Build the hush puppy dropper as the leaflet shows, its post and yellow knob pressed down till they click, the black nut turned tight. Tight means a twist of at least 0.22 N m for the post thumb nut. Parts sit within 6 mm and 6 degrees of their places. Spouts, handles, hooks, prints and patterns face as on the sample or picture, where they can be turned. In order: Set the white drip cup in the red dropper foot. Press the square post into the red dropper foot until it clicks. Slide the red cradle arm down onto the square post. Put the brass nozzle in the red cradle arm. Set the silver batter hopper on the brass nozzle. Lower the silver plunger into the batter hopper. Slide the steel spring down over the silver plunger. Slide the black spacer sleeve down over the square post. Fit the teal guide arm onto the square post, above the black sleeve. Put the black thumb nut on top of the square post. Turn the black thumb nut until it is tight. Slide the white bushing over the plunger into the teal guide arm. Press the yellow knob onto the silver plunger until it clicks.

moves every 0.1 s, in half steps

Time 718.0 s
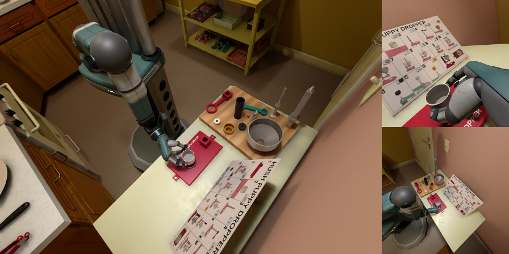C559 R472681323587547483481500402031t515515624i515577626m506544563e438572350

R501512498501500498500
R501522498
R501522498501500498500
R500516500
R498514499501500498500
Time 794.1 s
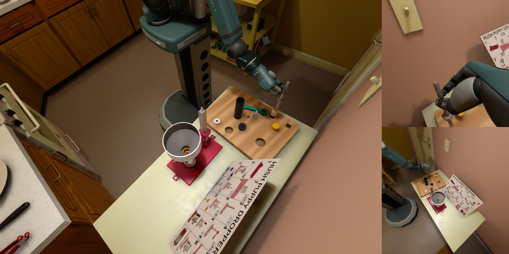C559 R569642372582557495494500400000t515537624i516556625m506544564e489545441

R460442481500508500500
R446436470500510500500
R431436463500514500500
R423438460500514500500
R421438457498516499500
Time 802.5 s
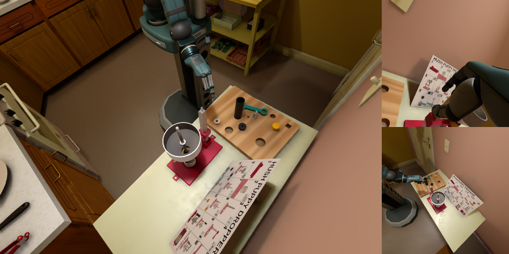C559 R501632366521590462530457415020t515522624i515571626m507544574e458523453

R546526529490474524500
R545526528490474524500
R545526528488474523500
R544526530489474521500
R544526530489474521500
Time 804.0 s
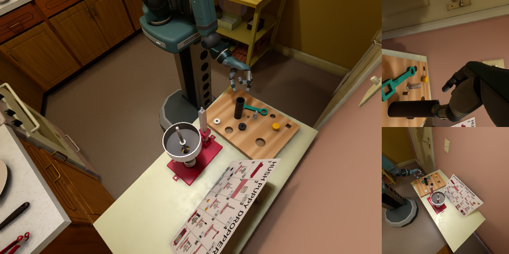C559 R535655386503576435596479480020t515522624i515571626m507544574e482536446

R542532523483474519500
R544534519481476518500
R544536515481476518500
R541536507482478516500
R535538500485482515500
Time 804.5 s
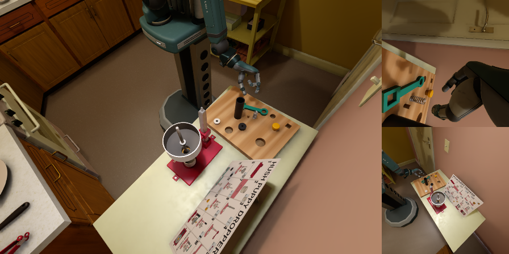C559 R545663389506565424600493502020t515522624i515571626m507544574e492545444

R527536492488488512500
R521530487492492508500
R512520488494496504500
R504508495
hold
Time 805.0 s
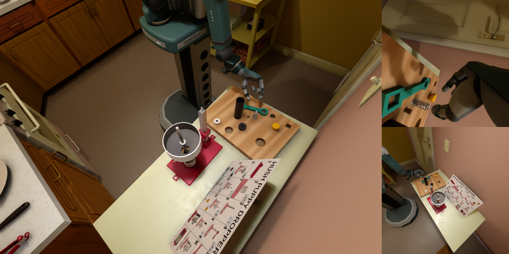C559 R550670386507560420600500509020t515522624i515571626m507544574e497552442

hold
R500500500
R501506494
R502516481500504500500
R501524468
R502530460500506500500
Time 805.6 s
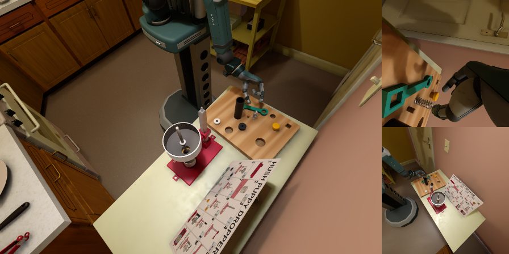C559 R550673382506560420600500507020t515522624i515571626m507544574e497555439

R502532460501506498500
R502526466500506500500
R500520474
R500514480500502500500
R501510487
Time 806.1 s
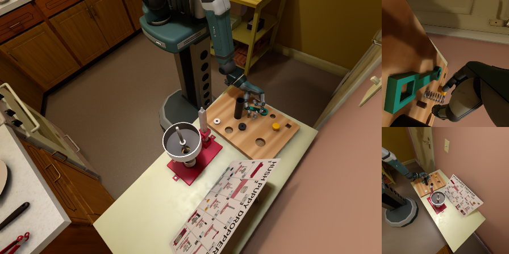C559 R550680374502560420600500503020t515522624i515571626m507544574e498562434

hold
R500500500500500500500
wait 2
Rt500505500i500494500
hold
Rt500505500i500494500
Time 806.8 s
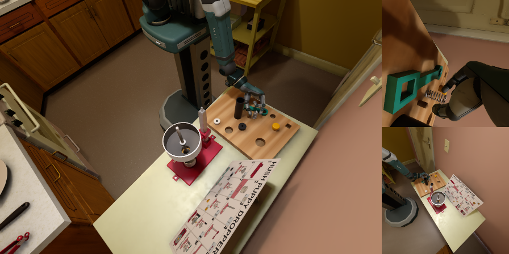C559 R550680373502560420600500503015t515525624i515567626m507544574e498563434

Rt500504500i500494500
Rt500504500i500494500
Ri501494500
Rt500504500i501494500
Rt500504500i501494500
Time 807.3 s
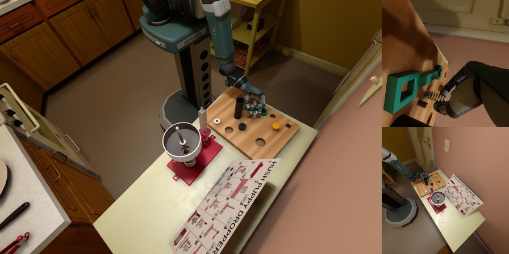C559 R550680373502560420600500503007t515530624i516560626m507544574e498563434

Rt500503499i500495498m500500499
Rt501508497i502491496m500500497
Rt501513496i502487495
Ri502489496m500500497
Ri501488496m500500497
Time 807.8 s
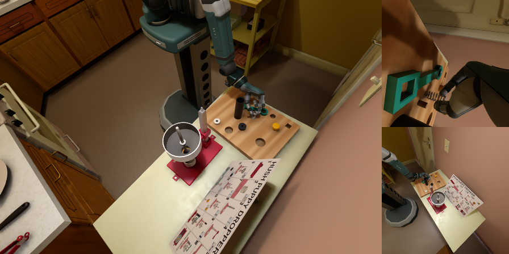C559 R550680373502560420600500503005t515531624i516558625m507544571e498563434

Ri502488496m500500497
Rm500500497
hold
Rm500500497
R500490500
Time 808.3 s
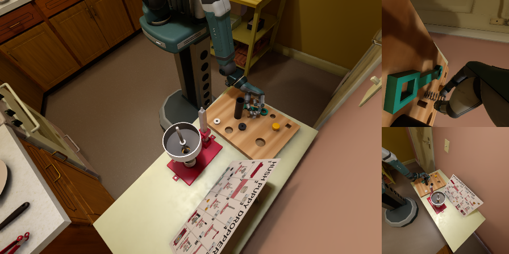C559 R550680373502560420600500503005t515531624i516558625m507544567e498563434

R503470499
R509448495m500500497
R515428487502500501500
R506418476502502501500
R487414464502506501500
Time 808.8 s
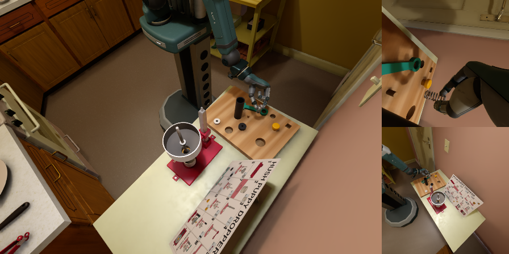C559 R552663369501561420600501502005t515531624i516558625m507544564e494552438

R464418456502510501500
R445428452500514500500
R432438451500516500500
R426442448500516500500
R424442449500516500500
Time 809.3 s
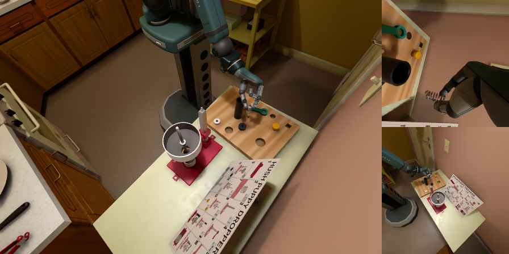C559 R536645356491561421599501489005t515531624i516558625m507544564e481540440

R424442449500516500500
R424442449498516499500
R426442450497516501500t502513497m500501499
R426442450499516502500
R426440450500516500500
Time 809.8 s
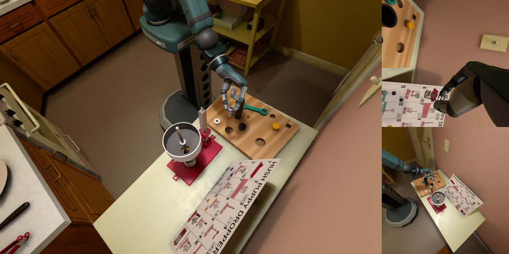C559 R515629343479561423597501474005t515531624i516558626m507545563e469532443

R425440452500516500500
R423440451500516500500
R420442452500516500500
R419446456498516499500
R418448458497516501500
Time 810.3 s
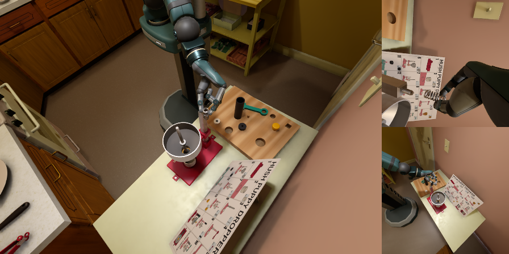C559 R494613331468560427592500460005t516531624i516558626m507545563e460527446

R418452458499516502500
R423462462500514500500
R431474468500512500500
R446488474500510500500
R460502481498508499500
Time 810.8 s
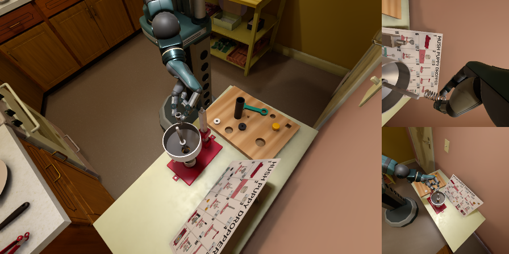C559 R476606323460561431586500450005t516531624i516558626m507545563e454526446

R474506489
R489504495
hold
hold
R498510499
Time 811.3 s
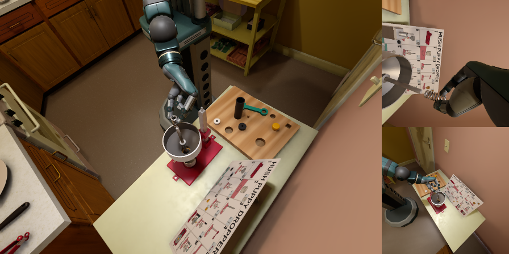C559 R474607322459560431586500449005t516531624i516558626m507545563e453527445

R498520499
R500524500498500499500
R500520500
R500510500
hold
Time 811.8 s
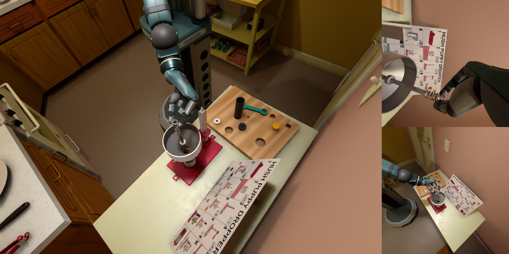C559 R474612322459560431586499449005t516531624i516558626m507545563e454528442

R499500502
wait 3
R500516500
R500534500
R502550501
R501556503
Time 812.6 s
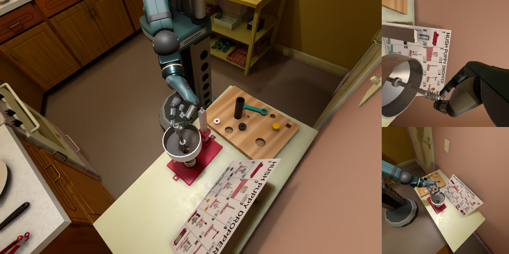C559 R474618322459560431586499449005t516531624i516558626m507545563e454530439

R501558503
R499556502
R501548503
R502538501
R502526501
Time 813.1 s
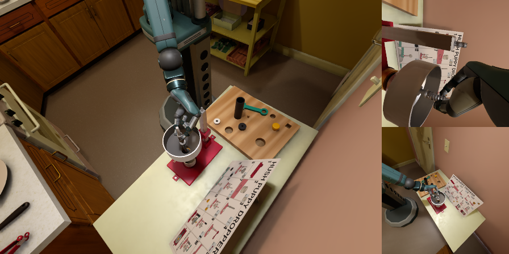C559 R474632322459560431586499449005t516531624i516558626m507545563e456536433

R499520502
R499510502
hold
hold
Rt501506498i501494498
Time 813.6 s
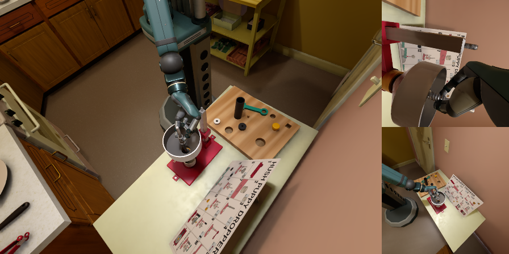C559 R474635322459560431586499449005t516531624i516558626m507545563e456537431

R500500500t500501500i500499500
Rt500498500i500502500
Rt500496500i500504500
Rt500490499i499512499m500500502
Rt500491500m500498506
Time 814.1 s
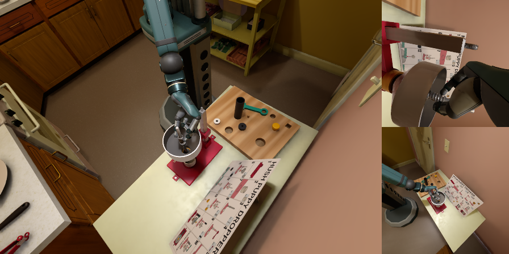C559 R474635322459560431586499449013t516527624i516563626m507545563e456537431

Rt500496500i500508500m500499504
Ri500502500m499499508
Rt500502500
Rm500500506
Rm500500502
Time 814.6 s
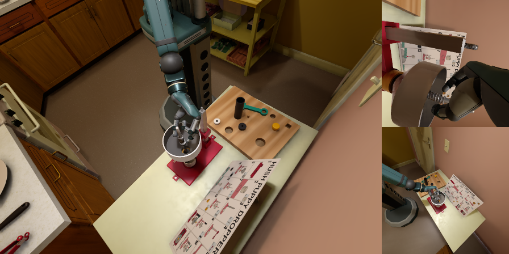C559 R474635322459560431586499449019t516523624i515571625m506543573e456537431

Rm500500502
hold
R505494509t500489500i500510500
R513482521500498500500
R521466533502498496500
R528452541505500489500
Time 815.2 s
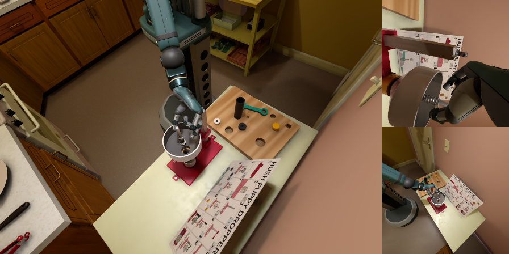C559 R477631326461561431586498450033t515514624i515580625m506543574e457534435

R530450541506504481500i500501500
R529460539509510474500
R527472533511514470500
R522480529510514467500
R520486530510516467500
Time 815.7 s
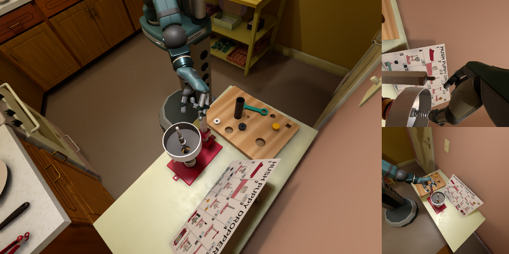C559 R484622336470573438580484443035t515512624i515581625m506543574e456526446

R519488528512516468500
R519490528511514470500
R517492527511514470500
R516496529511516470500
R517498527512516468500
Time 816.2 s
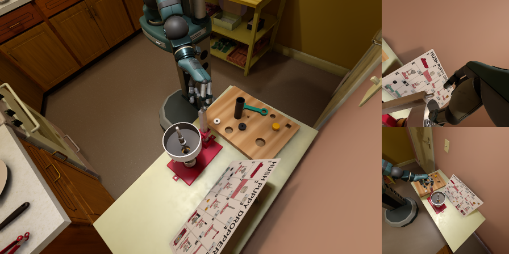C559 R490620345488586450562467428035t515512624i515581625m506543575e456523452

R517500527511516470500
R517502527511516470500
R516504529511516470500
R514506528511516470500
R515510526513516471500
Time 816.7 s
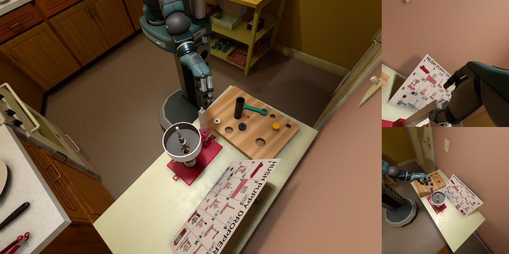C559 R495621352507591460539460417035t515512624i515581625m506543575e456522455

R517512527513516471500
R516516529513516471500
R516518529514516469500
R516520529514516469500
R516522529513514471500
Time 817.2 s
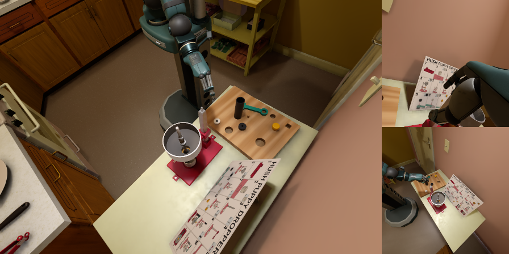C559 R500625360529590468514463408035t515512624i515581625m506543575e457522455

R516524529513514471500
R515528531513514471500
R515530531514514469500
R516532529515516470500
R518534529515514470500
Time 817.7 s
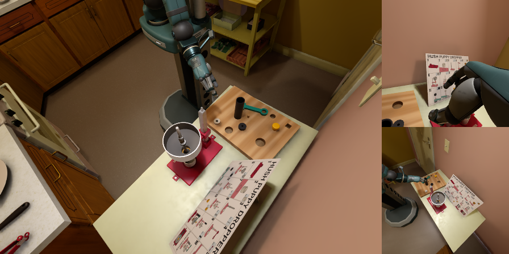C559 R505633368550583474492475404035t515512624i515581625m506543575e460524452

R518538529515514471500
R520540530515514471500
R522542529515512471500
R526544526514510473500
R529544519512508477500
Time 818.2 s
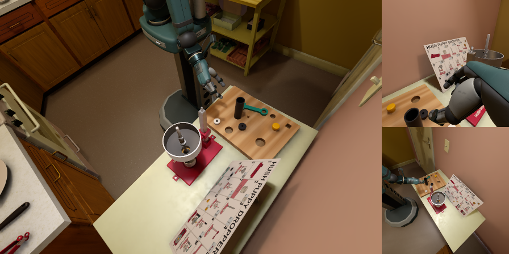C559 R512643376568570477475492403035t515512624i515581625m506543575e466529445

R529540513509504484500
R525532507507502490500
R518520503
R510508502501500498500
hold
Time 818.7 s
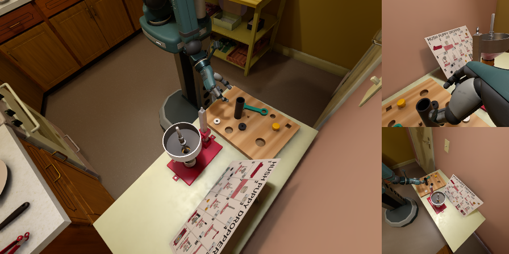C559 R518650378574564479473500404035t515512624i515581625m506543575e472535440

R499500502500500500500
hold
hold
R512510497500498500500
R525522493500496500500
R534530491500494500500
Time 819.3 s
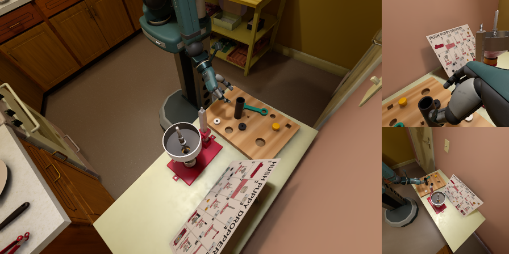C559 R521653377574564481475500403035t515512624i515581625m506543575e474537438

R541532492500494500500
R535530494500494500500
R528524495500496500500
R521518496500496500500
R516514498
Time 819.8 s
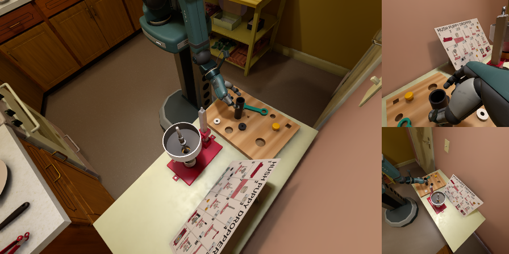C559 R529660376575564484479500402035t515512624i515581625m506543575e480545434

R510508498
hold
hold
hold
Rt500506500i500495500
hold
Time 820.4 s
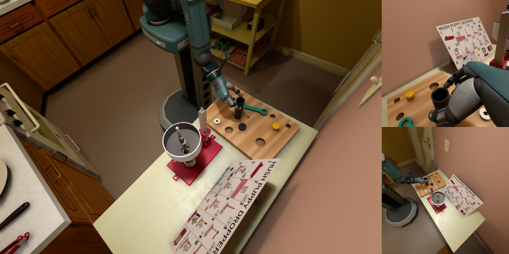C559 R531661375575564485480500402034t516513624i515580625m506543575e481546433

Ri500495500
Rt500504500i500495500
Rt500504500i500495500
Ri500495500
Rt500504500i500495500
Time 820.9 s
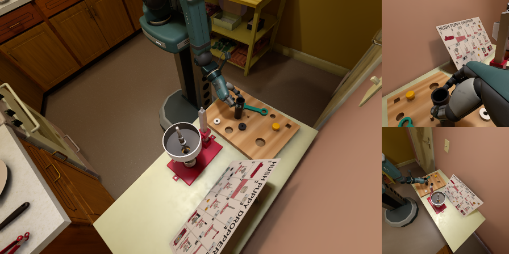C559 R531661375575564485480500402023t516520624i515572625m506543574e481546433

Rt500504500i500495500
Rt500501500i499500500
Rt500506499i501493499m500500499
Rt501514497i502486496m500500497
Rt501519495i503480494
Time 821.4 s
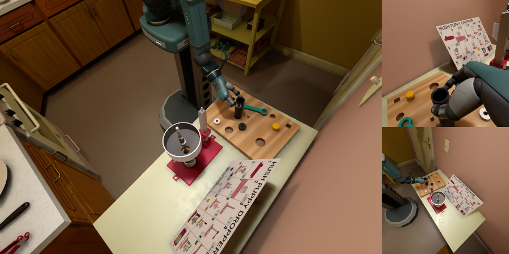C559 R531661375575564485480500402019t516522624i516569625m506543573e481546433

Rt501519495m500500497
Rt501520495i502481495m500500497
Rm500500497
Rm500500497
hold
R498488499m500500497
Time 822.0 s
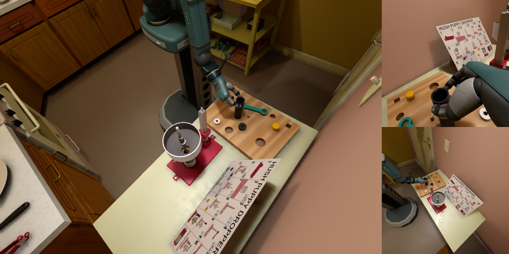C559 R531661375575564485480500402018t515523624i515568625m506543568e481546433

R496468498
R488446493500502500500m500500497
R475426483500506500500
R464416471500510500500
R456412466500512500500t502520495m500501498
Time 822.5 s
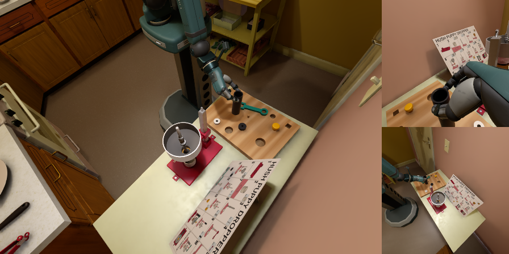C559 R526646371574564481475500403018t515523624i515568625m506543564e472534441

R451410461500512500500
R448410460500514500500
R448410460500514500500
R450410459500512500500
R450410459500512500500
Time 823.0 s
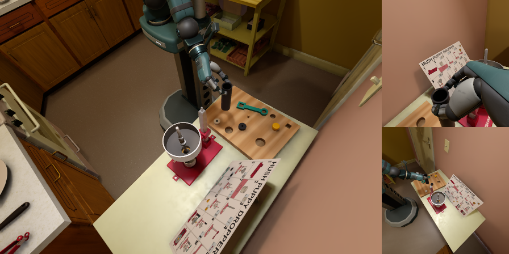C559 R512621361572564473464500407019t515523624i515568625m506544563e459523454

R448410460500512500500
R448412460500512500500
R448416458500512500500
R448426458500512500500
R452442460500512500500
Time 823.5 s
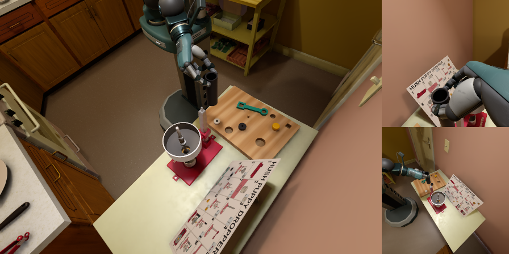C559 R498598349568564465453501412019t515523624i515568625m506544563e451518464

R458464466499508502500
R466486472497506501500
R478498482498504499500
R489502491500502500500
hold
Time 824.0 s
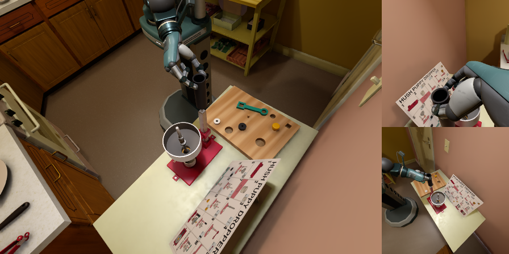C559 R491594343566564461449500414019t515523624i515568625m506544563e450518463

hold
R499500502
hold
R500510500
R498526499
R498536499498502499500
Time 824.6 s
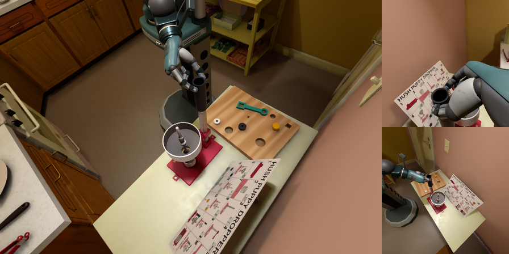C559 R491597343566564461449500414019t515523624i515568625m506544563e451519462

R500532500
R499524502500500500500
R499522502
R500516500
hold
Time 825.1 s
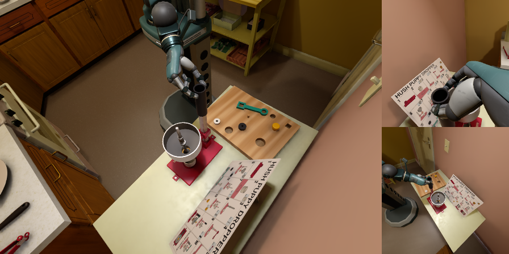C559 R491603343566564460449500414019t515523624i515568625m506544563e451520458

hold
hold
hold
R500520500
R500542500
R500562500
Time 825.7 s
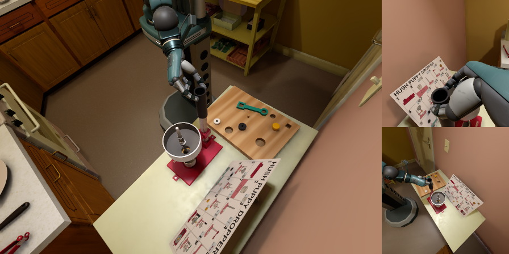C559 R491608343566564460449500414019t515523624i515568625m506544563e452521456

R500574500
R499580502
R499576502
R498564499
R497552501
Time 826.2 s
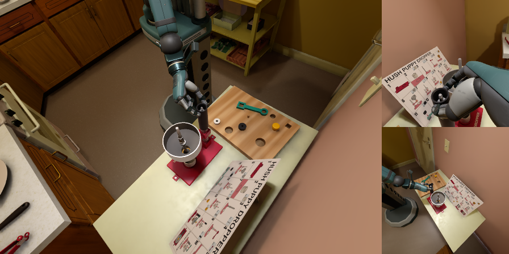C559 R491628343566564460449500414019t515523624i515568625m506544563e455528443

R499536502
R499524502
R500512500
hold
hold
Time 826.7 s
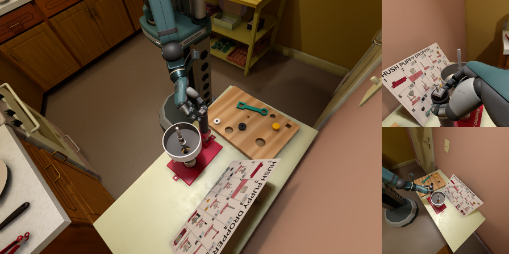C559 R491634343566564460449500414020t516522624i515569625m506544563e456531439

Rt501515497i502485496
Rt500505499i500495499
Rt500499500i500501500
Rt500497500i500503500
Rt500495500i500505500
Rt500489500i501511500m500499505
Rt499493500i500509500m500500506
Rm500500506
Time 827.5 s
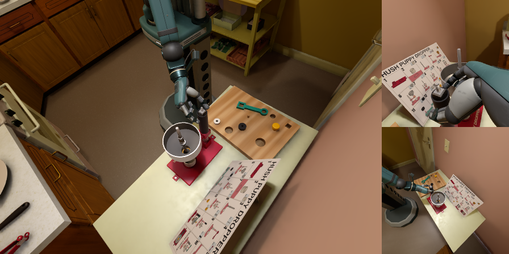C559 R491634343566564460449500414034t515513624i515580626m506544568e456531439

Ri500501500m500500506
Rm500500505
Rm500500504
hold
R497498501
R491484507500502500500
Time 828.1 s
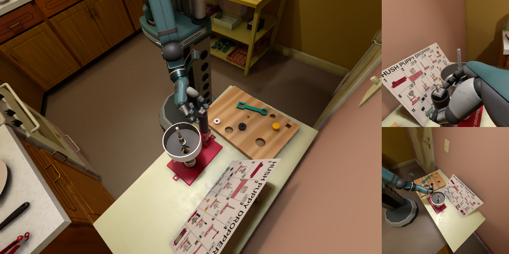C559 R491634343566564460448500414035t515513624i515580626m506544574e456531439

R482470512
R481468514500504500500
R483472510
R491484505
hold
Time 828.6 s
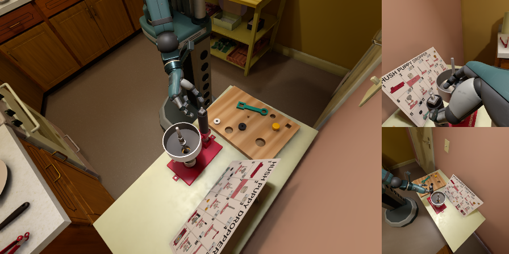C559 R487627345565564459447500416035t515513624i515580626m506544574e454526445

R500500500
hold
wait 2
Ri500501500m500500501
Rt500494501i502508501m499500512
Rt500485501i505516501m498514535
